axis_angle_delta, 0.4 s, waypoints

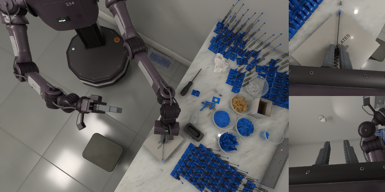R 657 143 1045, 39 89 25, -2 28 -96, 28. L 813 314 802, 55 -17 -82, -31 -95 0, 10. Camera 791 215 1786, -22 6 -97, 23 97 1

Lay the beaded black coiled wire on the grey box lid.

right position: 0.0 0.0 0.0; rotation: 0.66 -0.73 -0.16 0.1
left position: 0.0 -0.1 -0.2; gripper: 2.4
